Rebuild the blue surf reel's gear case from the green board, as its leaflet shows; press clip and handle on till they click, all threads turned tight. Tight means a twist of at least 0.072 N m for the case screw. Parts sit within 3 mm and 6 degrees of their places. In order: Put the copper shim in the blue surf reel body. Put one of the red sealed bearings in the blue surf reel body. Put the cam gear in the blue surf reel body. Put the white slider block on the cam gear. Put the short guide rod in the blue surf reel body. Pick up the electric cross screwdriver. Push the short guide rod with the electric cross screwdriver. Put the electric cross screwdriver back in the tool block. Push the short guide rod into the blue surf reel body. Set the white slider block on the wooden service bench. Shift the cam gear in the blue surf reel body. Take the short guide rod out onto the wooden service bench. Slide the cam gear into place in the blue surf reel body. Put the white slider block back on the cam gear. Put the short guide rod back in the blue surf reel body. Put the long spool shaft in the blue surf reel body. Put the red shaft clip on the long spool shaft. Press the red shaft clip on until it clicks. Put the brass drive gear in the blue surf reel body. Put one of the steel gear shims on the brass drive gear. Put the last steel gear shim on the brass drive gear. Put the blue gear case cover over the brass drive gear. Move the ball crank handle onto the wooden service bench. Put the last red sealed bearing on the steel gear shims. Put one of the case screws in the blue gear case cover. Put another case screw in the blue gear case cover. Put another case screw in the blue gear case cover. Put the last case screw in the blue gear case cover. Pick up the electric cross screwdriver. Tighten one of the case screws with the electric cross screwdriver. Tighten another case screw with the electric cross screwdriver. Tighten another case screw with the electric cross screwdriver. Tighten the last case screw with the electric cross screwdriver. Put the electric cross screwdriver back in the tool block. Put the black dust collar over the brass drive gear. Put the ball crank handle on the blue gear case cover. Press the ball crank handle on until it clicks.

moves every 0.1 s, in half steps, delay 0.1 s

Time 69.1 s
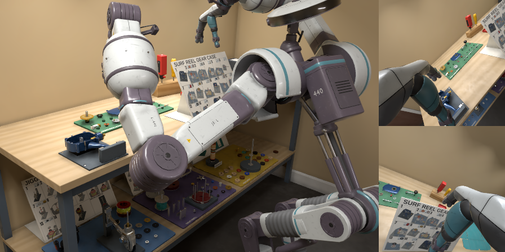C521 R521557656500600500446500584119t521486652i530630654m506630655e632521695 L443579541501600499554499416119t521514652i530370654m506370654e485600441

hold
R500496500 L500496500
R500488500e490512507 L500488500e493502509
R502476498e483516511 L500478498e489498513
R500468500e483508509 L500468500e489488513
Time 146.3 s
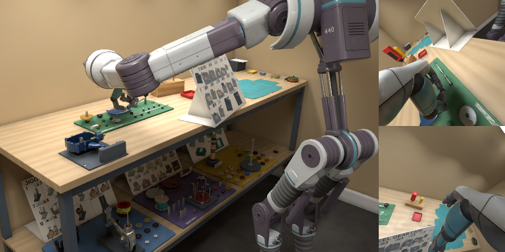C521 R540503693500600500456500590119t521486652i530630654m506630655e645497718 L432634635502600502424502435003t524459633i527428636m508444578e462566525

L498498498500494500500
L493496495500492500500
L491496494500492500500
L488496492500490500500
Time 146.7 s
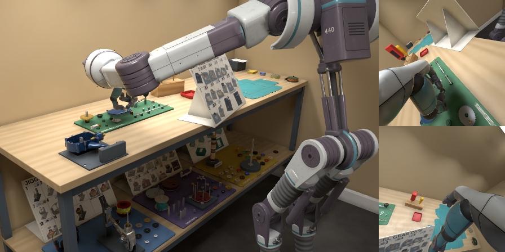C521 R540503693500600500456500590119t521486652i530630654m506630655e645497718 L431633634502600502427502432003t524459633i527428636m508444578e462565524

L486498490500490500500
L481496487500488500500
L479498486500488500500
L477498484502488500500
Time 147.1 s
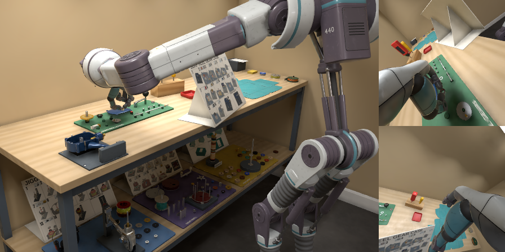C521 R540503693500600500456500590119t521486652i530630654m506630655e645497718 L427633632502600501433502426003t524459633i527428636m508444578e462563521

L477498484502486500500
L477500484500486500500
L477500484500486500500
L475500485500486500500
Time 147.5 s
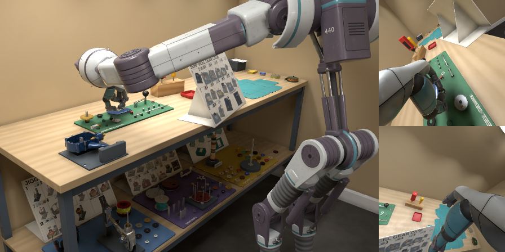C521 R540503693500600500456500590119t521486652i530630654m506630655e645497718 L422633629502600502440503420003t524459633i527428636m508444578e462561518

L474500483500486500500
L474500483500486502500e499480484
L476500482500486502500e495478487
L477500484500486500500
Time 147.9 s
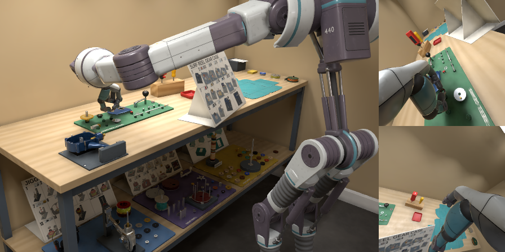C521 R540503693500600500456500590119t521486652i530630654m506630655e645497718 L417633625501600502449503414003t524459633i527428636m508444578e462558515

L479502486500488500500
L479502486500488500500
L479502488500488500500
L482502489500488502500
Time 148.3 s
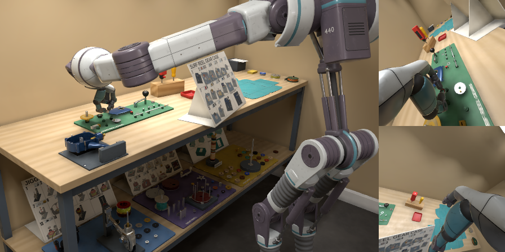C521 R540503693500600500456500590119t521486652i530630654m506630655e645497718 L412633622502600502458503409003t524459633i527428636m508444578e462555512

L486502490500490502500
L490502492500490500500
L493504493500492500500
L495504497500494500500
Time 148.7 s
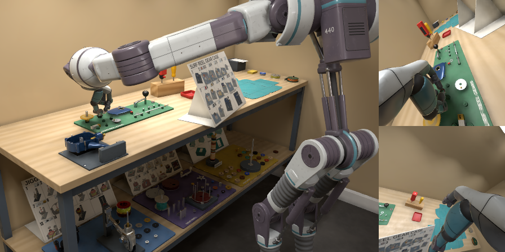C521 R540503693500600500456500590119t521486652i530630654m506630655e645497718 L409634620501600502465503406003t524459633i527428636m508444578e462554510

hold
hold
hold
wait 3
L500516500
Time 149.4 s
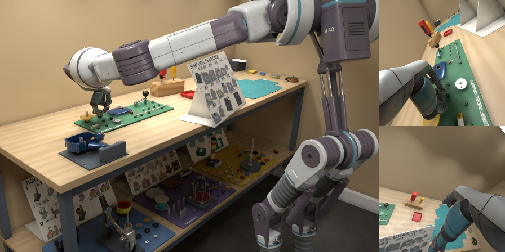C521 R540503693500600500456500590119t521486652i530630654m506630655e645497718 L409634620501600502467502406003t524459633i527428636m508444578e462553510

L500532498
L500536498
L498526500
L500516500
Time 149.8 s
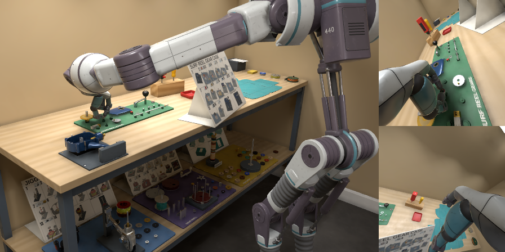C521 R540503693500600500456500590119t521486652i530630654m506630655e645497718 L409640619501600502467503406003t524459633i527428636m508444578e463557511

L500510500
hold
hold
hold
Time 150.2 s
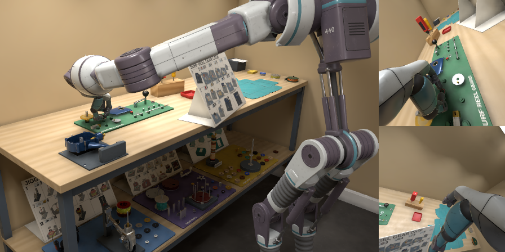C521 R540503693500600500456500590119t521486652i530630654m506630655e645497718 L409641620501600503467503406003t524459633i527428636m508444578e464559512

L500500498
L500496498
L500494500
hold
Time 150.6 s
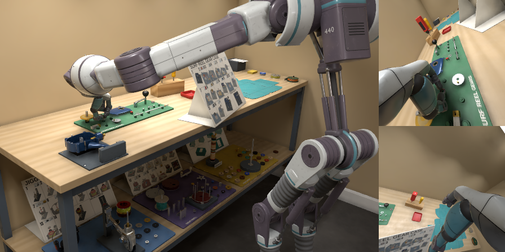C521 R540503693500600500456500590119t521486652i530630654m506630655e645497718 L409641620501600502467502406003t524459633i527428636m508444578e464559511

hold
hold
L500500500
hold
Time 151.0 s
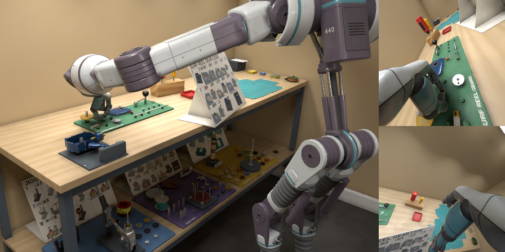C521 R540503693500600500456500590119t521486652i530630654m506630655e645497718 L409640619501600502467503406003t524459633i527428636m508444578e464558511

hold
hold
L502502502
L502506502
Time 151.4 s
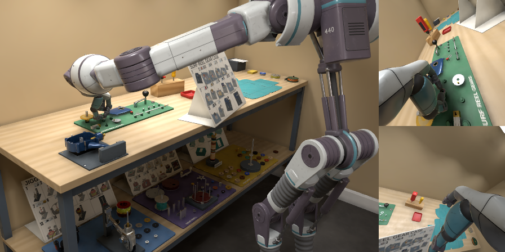C521 R540503693500600500456500590119t521486652i530630654m506630655e645497718 L409640619501600502467503406003t524459633i527428636m508444578e464558511

L500510500
hold
hold
L502506500
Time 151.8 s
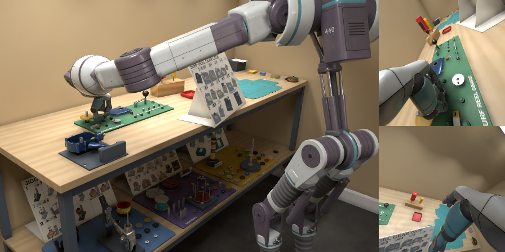C521 R540503693500600500456500590119t521486652i530630654m506630655e645497718 L409641620501600503467503406003t524459633i527428636m508444578e464559512

hold
hold
L502500500
L502496500
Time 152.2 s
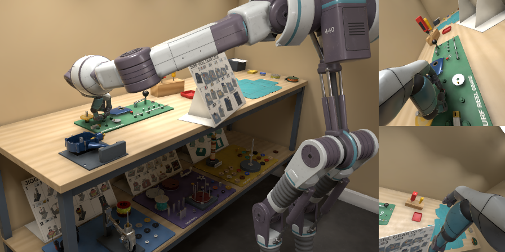C521 R540503693500600500456500590119t521486652i530630654m506630655e645497718 L409641620501600502467503406003t524459633i527428636m508444578e464559512

L502494500e497488496
hold
hold
hold
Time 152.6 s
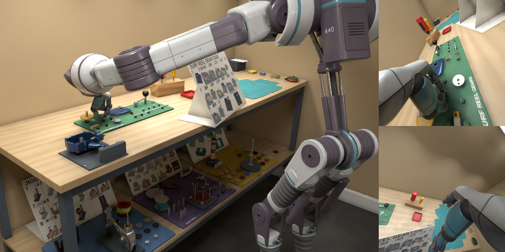C521 R540503693500600500456500590119t521486652i530630654m506630655e645497718 L409640620501600502467503406003t524459634i527428636m508444578e463558511

hold
hold
L498502500
L496504501
L498506498
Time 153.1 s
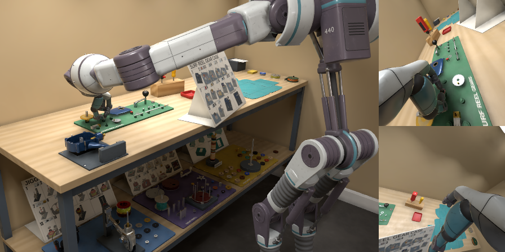C521 R540503693500600500456500590119t521486652i530630654m506630655e645497718 L409640620501600502467503406003t524459634i527428636m508444578e463558511

L500508498
L500506500
hold
hold
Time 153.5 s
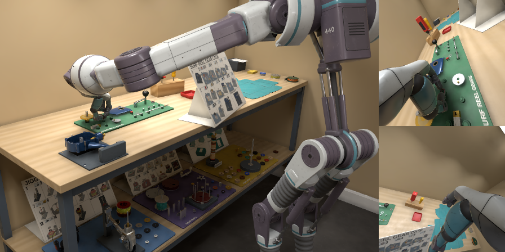C521 R540503693500600500456500590119t521486652i530630654m506630655e645497718 L409641620501600503467503406003t524460634i527428635m508444578e463559512

L500500500
L500494500
hold
hold
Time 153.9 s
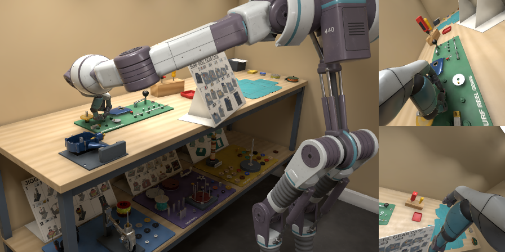C521 R540503693500600500456500590119t521486652i530630654m506630655e645497718 L408640620501600502467503406003t524459634i527428636m508444578e463558512

hold
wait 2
L500500498
L499502496
L499506496
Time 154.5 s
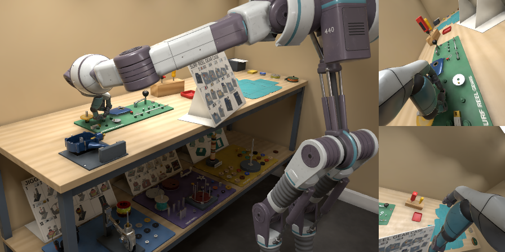C521 R540503693500600500456500590119t521486652i530630654m506630655e645497718 L408640619501600502467503406003t524459634i527428636m508444578e463558511

L500510498
hold
hold
hold
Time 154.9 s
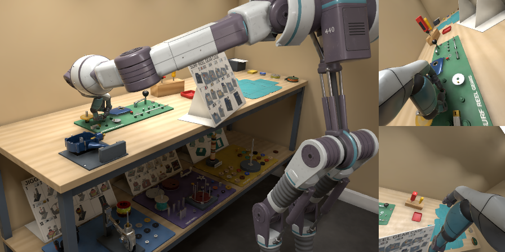C521 R540503693500600500456500590119t521486652i530630654m506630655e645497718 L408641620501600503467503406003t524459634i527428636m508444578e464559512

hold
L500500498
L500496498
L500494498
hold
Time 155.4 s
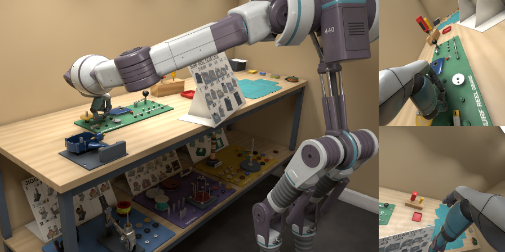C521 R540503693500600500456500590119t521486652i530630654m506630655e645497718 L408641619501600502467503406003t524459633i527428636m508444578e463558511

hold
hold
hold
L500500498
L502502498t502495498i501506496
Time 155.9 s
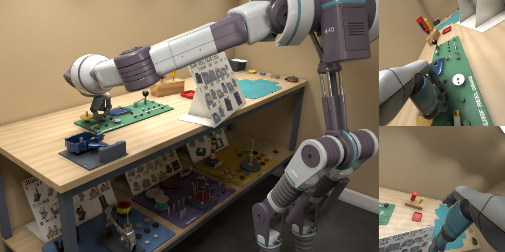C521 R540503693500600500456500590119t521486652i530630654m506630655e645497718 L409640619501600502467503406003t524459633i527427636m508444578e463558511

L502506498
L502510498
hold
hold
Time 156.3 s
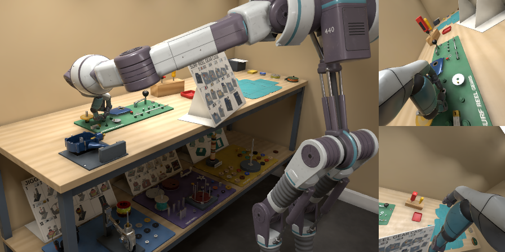C521 R540503693500600500456500590119t521486652i530630654m506630655e645497718 L409641619501600503467503406003t525459634i527427635m508444578e464559511

hold
L500502498
L500496498
hold
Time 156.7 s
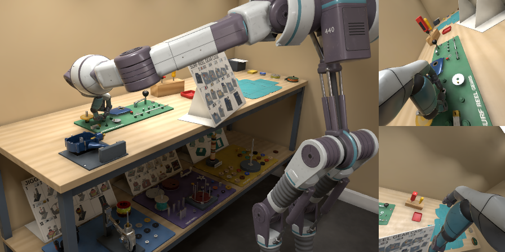C521 R540503693500600500456500590119t521486652i530630654m506630655e645497718 L409641619501600502467503406003t525459634i527427635m508444578e464558511

hold
hold
hold
L500500500
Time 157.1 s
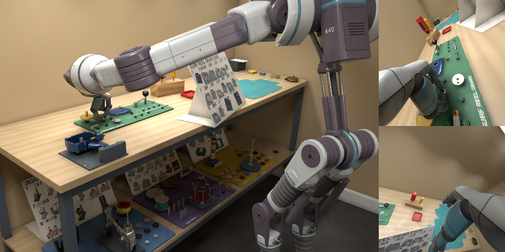C521 R540503693500600500456500590119t521486652i530630654m506630655e645497718 L409640619501600502467503406003t525459634i527428635m508444578e463558511

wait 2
L502500500
L502502502
L502506502
L502510500
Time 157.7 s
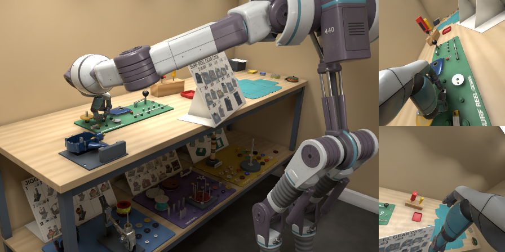C521 R540503693500600500456500590119t521486652i530630654m506630655e645497718 L409640619501600502467503406003t525459634i527428635m508444578e464558511

hold
hold
L500502500
L500496500
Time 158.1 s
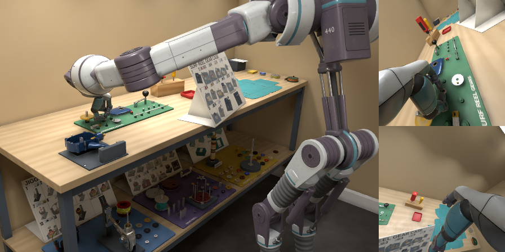C521 R540503693500600500456500590119t521486652i530630654m506630655e645497718 L409641619501600502467503406003t525459634i527428635m508444578e464559511

hold
L500496500
hold
hold
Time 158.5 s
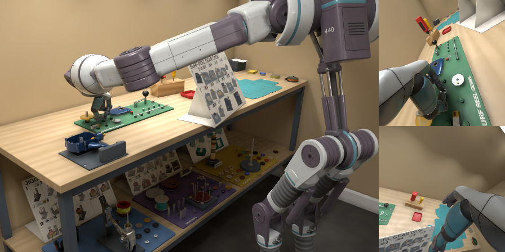C521 R540503693500600500456500590119t521486652i530630654m506630655e645497718 L409640619501600502467502406003t525459634i527428635m508444578e464558511

hold
L498504500
L498506500
L498504500
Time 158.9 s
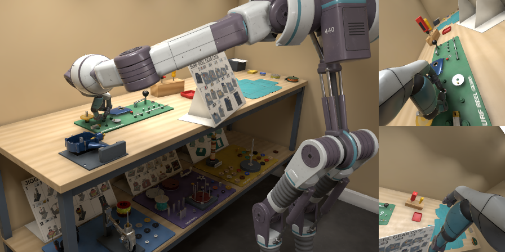C521 R540503693500600500456500590119t521486652i530630654m506630655e645497718 L409641619501600502467503406003t525459634i527428635m508444578e464558511

hold
hold
Lt500495498i501504499
Lt500498499i500501499
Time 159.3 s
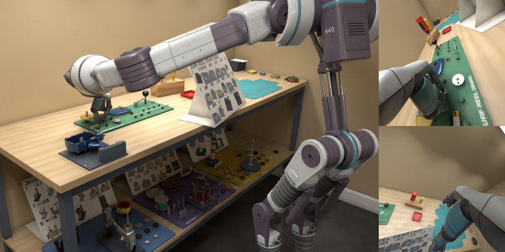C521 R540503693500600500456500590119t521486652i530630654m506630655e645497718 L409641620501600502467503406003t525459634i527428635m508444578e464559511

Lt500501500i500499500
hold
Lt500502500i500499500
Lt500502500i500498500
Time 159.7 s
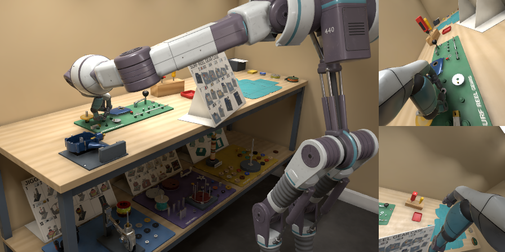C521 R540503693500600500456500590119t521486652i530630654m506630655e645497718 L409641619501600502467503406004t525460634i527427635m508444578e464559511

Lt500504500i499496500
Lt500504500i499494500m500501504
Lt499502500m500502509
Lm500502509
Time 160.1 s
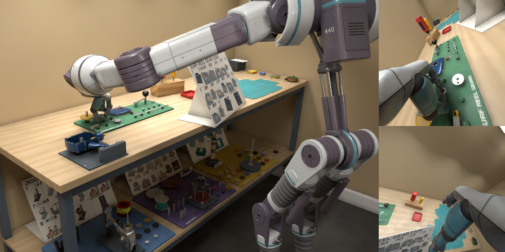C521 R540503693500600500456500590119t521486652i530630654m506630655e645497718 L409641619501600502467503406010t525464634i526422635m508445580e464559511

Lm500501509
L500494500m500500506
L500488500
L500476500m500499502
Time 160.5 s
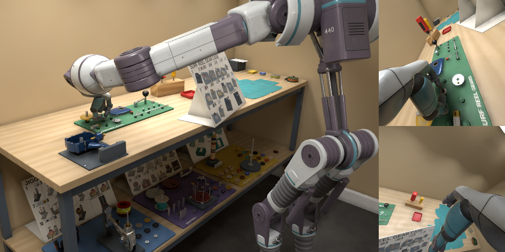C521 R540503693500600500456500590119t521486652i530630654m506630655e645497718 L409640619501600502467503406010t524464634i526420635m508446591e464558511

L500466500e494470491
L500456500m500500501e492462489
L502454500500500500500e494464489
L502468502e497476493
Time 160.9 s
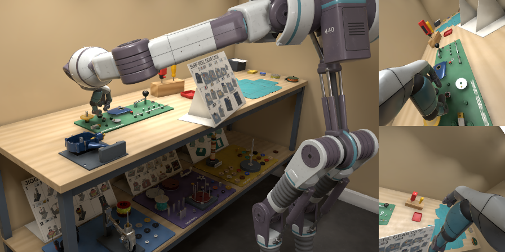C521 R540503693500600500456500590119t521486652i530630654m506630655e645497718 L409632619501600502467502406010t524464634i526420635m508446593e462553510

L498486500
hold
L498500500
hold
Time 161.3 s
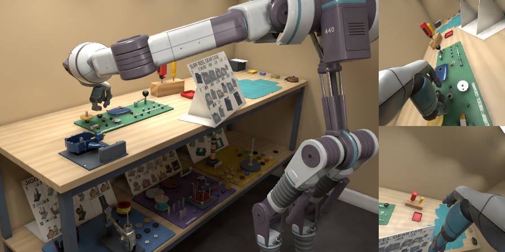C521 R540503693500600500456500590119t521486652i530630654m506630655e645497718 L409629619501600502467503406010t524464634i526420635m508446593e462550509

hold
Li500499501
Lt500503504i498494507
Lt500516515i496480517
Lt502535520i496462518
Lt501542514i498462510
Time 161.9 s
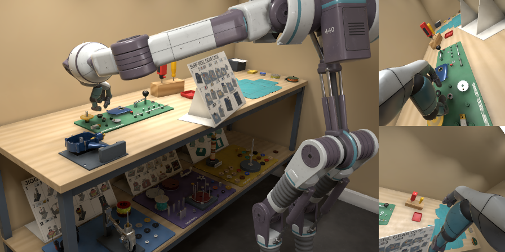C521 R540503693500600500456500590119t521486652i530630654m506630655e645497718 L409629619501600502467503406026t524473644i523407648m508446593e462549509

Lt499533504i500471501
Lt496518498
hold
Lt498503499
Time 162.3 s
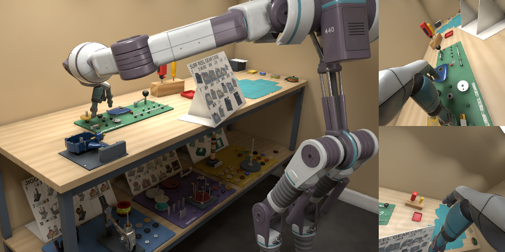C521 R540503693500600500456500590119t521486652i530630654m506630655e645497718 L409629619501600502467503406082t524511653i522371653m508446593e462549509

hold
Lt500501500
hold
Lt500497501i500504501
L500498500t500491502i500511502
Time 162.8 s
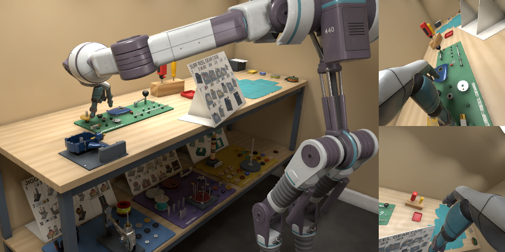C521 R540503693500600500456500590119t521486652i530630654m506630655e645497718 L409629619501600502467503406086t522514652i522370653m508446593e462549509

L498492502500498500500t500489502i500513502
L496488503500496498500t500489501i500513501
L496488503500494498500t499490500i499511500
L496490503500492498500t499491499i499511500
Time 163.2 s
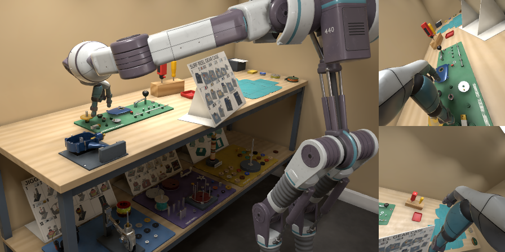C521 R540503693500600500456500590119t521486652i530630654m506630655e645497718 L408628620501600502468503405068t522503654i522384655m508446593e461549509

L496490503499492496500t500491499i500511500
L496490503499492496500t500491500i500511500
L498492502499492496500t500490500i500511500
L498494500499490496500t500489500i500511500
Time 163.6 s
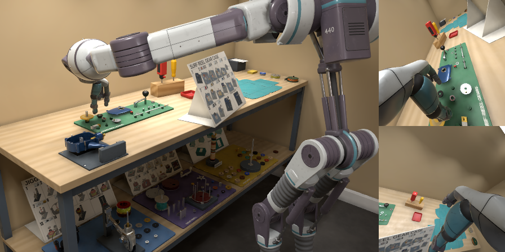C521 R540503693500600500456500590119t521486652i530630654m506630655e645497718 L408626620504600502475503403047t521490653i521400655m508446593e461547509

L498496500501490496500t500490500i501511500
L498498500501490496500t500490500i501511500
L498500498499490496500t500490500i501506500
L498500498499490496500t500490500i500506500
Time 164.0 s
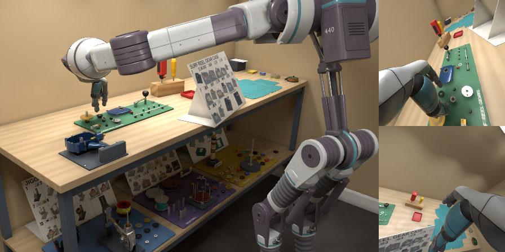C521 R540503693500600500456500590119t521486652i530630654m506630655e645497718 L407625620507600502481503402031t521479653i522411655m508446593e461546508

L498502500499490496500t500490500i500504500
L498504498499490496500t501499499i501505499m500500499
L500504498500490498500t500501500i500502500m500499500
L500506498502492498500t500499500
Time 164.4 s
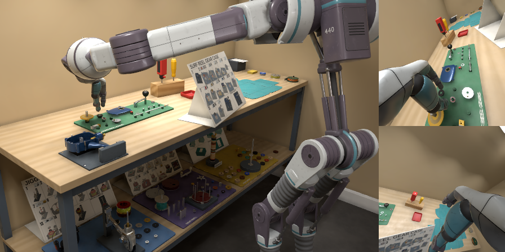C521 R540503693500600500456500590119t521486652i530630654m506630655e645497718 L407625620510600502489503401017t521469653i523417655m508446593e461545507

L500506498501492496500t500499500m500500501e501494496
L499510496499492496500t501494499i501505499m500500498
L499510496500492498500t500498500i500500499m500501500
L502512498502492498500t500498500i500499500
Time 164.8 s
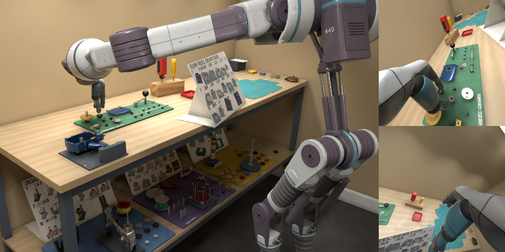C521 R540503693500600500456500590119t521486652i530630654m506630655e645497718 L407627619512599503495503400016t522468653i523418655m509446592e461544507

L502512498502492498500
L503512495500496498500m500500501
L502508498500498498500
hold
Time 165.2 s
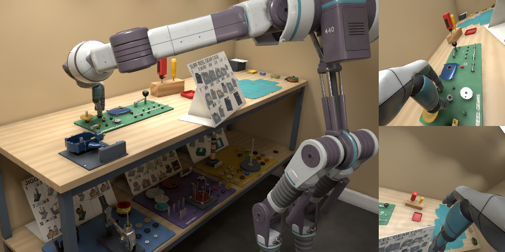C521 R540503693500600500456500590119t521486652i530630654m506630655e645497718 L408629619514599504500504400015t522467653i523417655m509446593e462544506

L500502500
hold
hold
hold
L508524498
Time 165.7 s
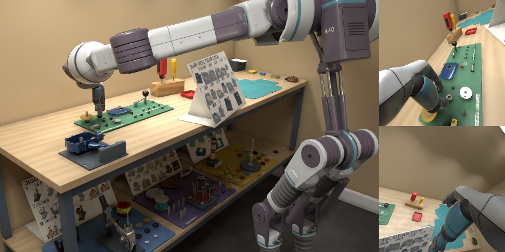C521 R540503693500600500456500590119t521486652i530630654m506630655e645497718 L408630619514599504501504400015t522467653i523417655m509446593e462544506

L514544499
L510546498500498500500
L502528500
L500516500
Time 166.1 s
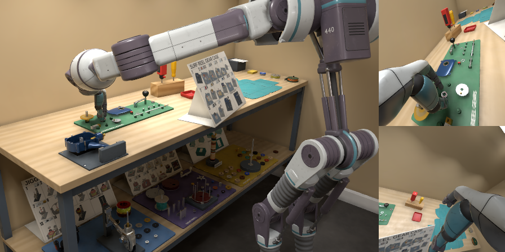C521 R540503693500600500456500590119t521486652i530630654m506630655e645497718 L409637619514599504502504400015t522467653i523417655m509446593e463549506

L500508500
hold
hold
Lt499498500i500503500
